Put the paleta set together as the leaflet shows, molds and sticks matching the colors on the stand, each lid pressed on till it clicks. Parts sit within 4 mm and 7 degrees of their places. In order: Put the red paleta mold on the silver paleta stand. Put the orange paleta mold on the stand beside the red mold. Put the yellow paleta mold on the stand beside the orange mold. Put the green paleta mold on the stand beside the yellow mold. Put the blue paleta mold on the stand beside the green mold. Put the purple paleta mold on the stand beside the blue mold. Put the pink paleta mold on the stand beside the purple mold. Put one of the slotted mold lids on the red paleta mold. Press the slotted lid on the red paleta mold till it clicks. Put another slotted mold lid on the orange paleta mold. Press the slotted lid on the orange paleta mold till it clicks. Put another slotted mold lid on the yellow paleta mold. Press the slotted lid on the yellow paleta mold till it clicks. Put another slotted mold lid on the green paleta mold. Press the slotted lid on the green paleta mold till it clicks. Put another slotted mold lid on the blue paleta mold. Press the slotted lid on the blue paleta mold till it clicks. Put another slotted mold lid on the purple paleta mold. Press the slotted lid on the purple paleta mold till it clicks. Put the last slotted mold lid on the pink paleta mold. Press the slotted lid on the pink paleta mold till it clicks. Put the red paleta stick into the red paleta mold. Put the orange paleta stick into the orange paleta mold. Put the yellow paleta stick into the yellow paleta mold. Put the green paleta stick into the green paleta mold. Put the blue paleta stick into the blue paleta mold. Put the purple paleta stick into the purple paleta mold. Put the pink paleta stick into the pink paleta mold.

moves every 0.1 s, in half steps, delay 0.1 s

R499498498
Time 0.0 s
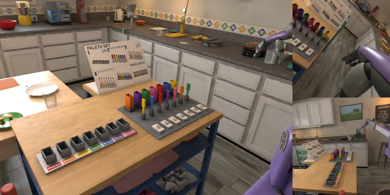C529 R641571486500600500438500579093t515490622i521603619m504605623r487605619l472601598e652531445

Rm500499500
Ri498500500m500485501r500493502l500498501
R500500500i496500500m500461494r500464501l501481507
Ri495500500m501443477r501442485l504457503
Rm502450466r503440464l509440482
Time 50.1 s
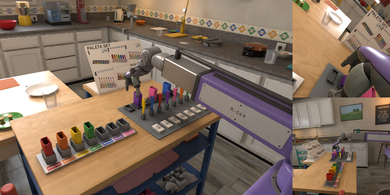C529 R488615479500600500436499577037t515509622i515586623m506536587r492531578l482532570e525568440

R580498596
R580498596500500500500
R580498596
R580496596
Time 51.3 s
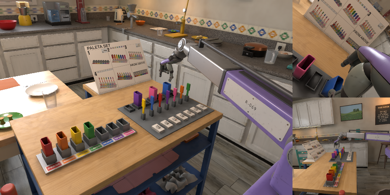C529 R532618535499600500436500577037t515509622i515586623m506536587r492531578l482532570e560570492

R512520511
hold
hold
hold
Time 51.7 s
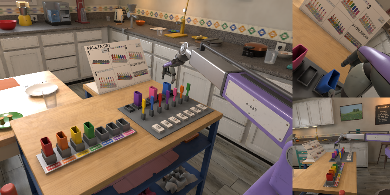C529 R535623539500600500436500577037t515509622i515586623m506536587r492531578l482532570e563574495

hold
hold
R501496497
hold
hold
R501498497
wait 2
R500514500499498498500
R500530500t500502500i500498500
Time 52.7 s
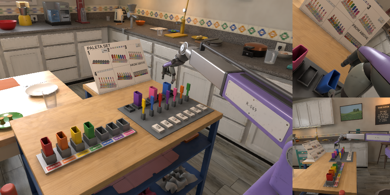C529 R535623538500600500436499577037t515509622i515586623m506536587r492531578l482532570e563574495

R500538500t500505500i500494500
R501532497i500495500
R501520497t500503500i500494500
Ri500493500
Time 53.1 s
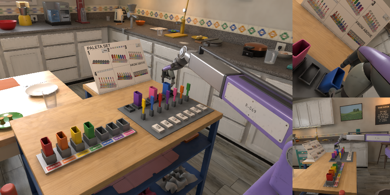C529 R535629539500600500435500576031t515512622i515581623m506536587r492531578l482532570e563580496

Rt500501500
R502498499t500502500i500494500
Rt500504500
Rt500502500i500499500
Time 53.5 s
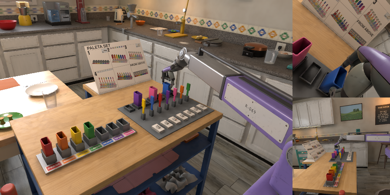C529 R535631539500600500435500576026t515514622i515575623m506536587r492531578l482532570e562581496

Rt500507499i500495500m500499497r500499498l501500499
Rt501511498i501490499m500498496r500499496l502499496
Rt500511498i501488499m500498496
Rt501514498i502485498m500498496r500499496l502499496
Rm500498496r500499496l501499496
R502484499m500498496r500499496l501499496
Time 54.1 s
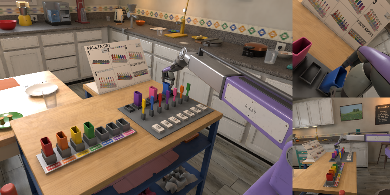C529 R535631539500600500435500576023t515516622i515574623m507534583r492530574l483531566e563581496

R502460499i501487498m500499496r500499496l501499496
R497432492m500499496r500499496l501500497
R488410482m500499496r500499496l501500497
R474402464m500499496r500499496
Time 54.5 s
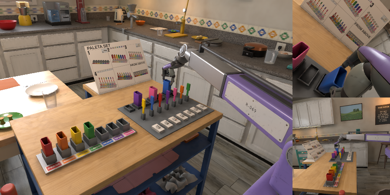C529 R535623538500600500435500576022t515515622i515573623m507532577r492529569l484530560e562572494

R458408444m500500496r500499496l500501498
R445430423
R435450411
R430470404m500501498r500501498
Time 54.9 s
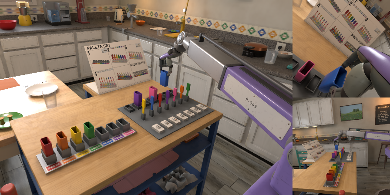C529 R526607527500600500435500576022t515515622i515573623m507532573r492528566l483531557e554559482

R429484403
R428492401
R427496402m500500499r499501498
R427500402500500500500
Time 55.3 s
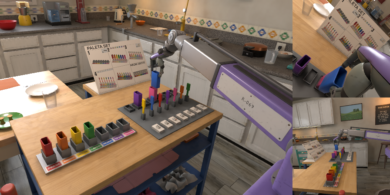C529 R512604508501600500436500576022t515515622i515573623m507533571r492529565l483531557e542558465

R428502404
R428502401
R428500401
R428500401
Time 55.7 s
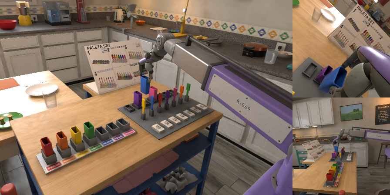C529 R500605492501600501436500577022t515515622i515573623m507532570r492529565l483531557e534559452

R427500402
R427502402
R429500403
R429502403501500502500
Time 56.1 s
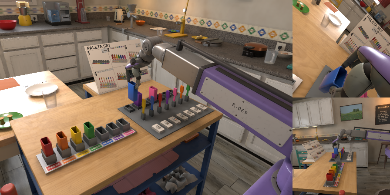C529 R485605473501600501436500577022t515515622i515573623m507532570r492529565l483531557e522559435

R428502401
R428508401
R429512403500498500500
R432522406
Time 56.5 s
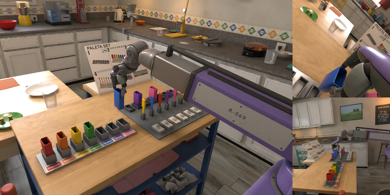C529 R471606455500600502436499577022t515515622i515573623m507532570r492529565l483531557e511561419

R435534411
R446546428
R466554451
R485544477
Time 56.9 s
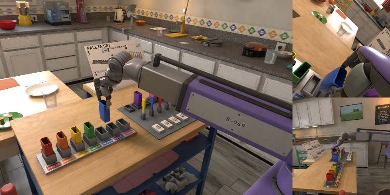C529 R458613437501600502435499576022t515515622i515573623m507532570r492529565l483531557e500566405

R496524491
hold
hold
hold
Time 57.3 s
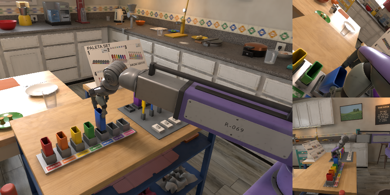C529 R456619434501600502435499576022t515515622i515573623m507532570r492529565l483531557e498571402

hold
hold
R504500502
hold
R504498502
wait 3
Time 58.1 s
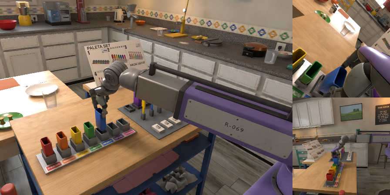C529 R456619435501600502435499576022t515515622i515573623m507532570r492529565l483531557e499571403

R504504499499502498500
R503508498497504499500
R503514498
R503516498
R503524501
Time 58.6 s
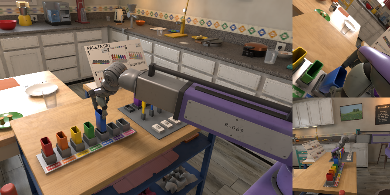C529 R456621434501600500436500577022t515515622i515573623m507532570r492529565l483531557e498573403

R503532501
R503538501
R503538501
R503524501
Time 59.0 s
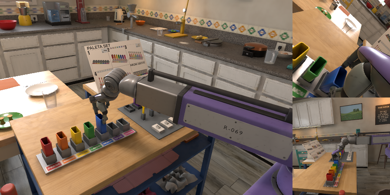C529 R456627434501600500436500577022t515515622i515573623m507532570r492529565l483531557e498577403

hold
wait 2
Rt501507499i501493499r500500499l501500500
R502496499t500501500i500501500r500500501l500500501
Rt500499500r499500500l500500501
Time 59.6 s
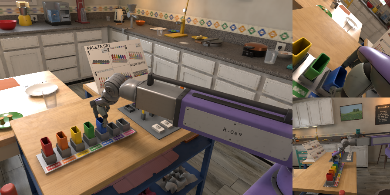C529 R456630434501600500436500577024t515515622i515575623m507532570r492529565l483531557e498580403

Rr500500499l500500501
Rt500499500i500499500r500500499l500500499
Rt500499500i500501500
Rt500495500i500505500m500500501r500500501l500500501
Ri500508500m500501508r500500503l500500506
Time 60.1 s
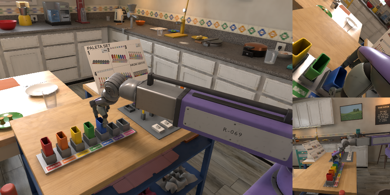C529 R456630434501600500436500577026t515513622i515576623m507532570r492529565l483531556e498580403

Rt500498500m500501511r499502509l500500509
Rt500501500m500502511l500501510
R504484502t500499500i500503500m499503508r500501506l500501505
R505458504i500503500m499503506r500501503l500502504
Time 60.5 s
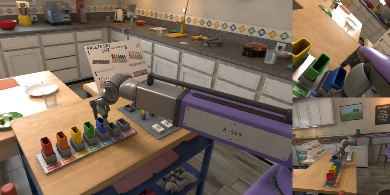C529 R456630434501600500436500577033t515510622i515584623m507534582r491530574l482531566e498580403

R516444525m500501503r500501503l500501502
R535450561m500501502l500501502
R553466592l500500502
R561478608l500500502
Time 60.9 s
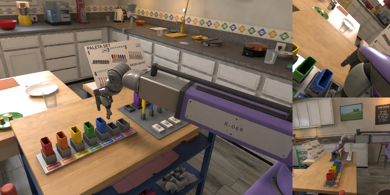C529 R460621442501600500436500577038t515508622i515586623m506536586r491531578l482532568e501573407

R563486612500498500500
R563492612
R563494612l500500501
R563496612
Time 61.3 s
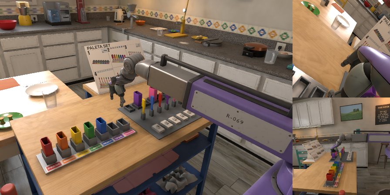C529 R472619463501600500436501576038t515508622i515586623m506536587r491532578l482532570e510571425

R563498612
R562500610501500502500
R562502610
R562506610
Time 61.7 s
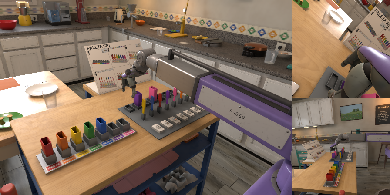C529 R483619484500600500435501576038t515508622i515586623m506536587r491532578l482532570e519571444

R556512597
R545520576
R528520546
R514512522
